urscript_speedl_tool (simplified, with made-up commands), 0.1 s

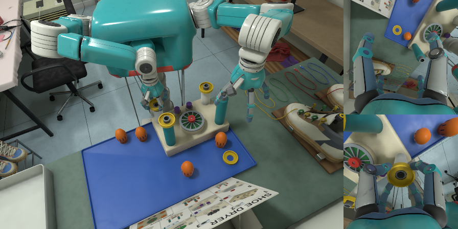R -125 647 550, 0 100 0, -54 0 84, 55, tips 0 -33 123, 34 0 123, 0 35 123, -34 0 123. L 163 486 411, 0 100 0, -100 0 -8, 126, tips 0 73 123, 73 0 123, 0 -73 123, -73 0 123. Base. Camera 1631, -7 80 60, 100 9 0

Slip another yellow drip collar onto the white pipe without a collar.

right: speedl(in_tool([0.003, -0.001, 0.005, 0.00, 0.00, 0.00]), a=5)
right: rq_move(174)
right: set_thumb([0.000, 0.000, 0.000])
right: set_index([0.000, 0.000, 0.000])
right: set_middle([0.000, 0.000, 0.000])
right: set_ring([0.000, 0.000, 0.000])
left: speedl(in_tool([0.000, 0.000, 0.000, 0.00, 0.00, 0.00]), a=5)
left: rq_move(0)
left: set_thumb([0.000, 0.000, 0.000])
left: set_index([0.000, 0.000, 0.000])
left: set_middle([0.000, 0.000, 0.000])
left: set_ring([0.000, 0.000, 0.000])
set_base([0.000, 0.000, 0.00])
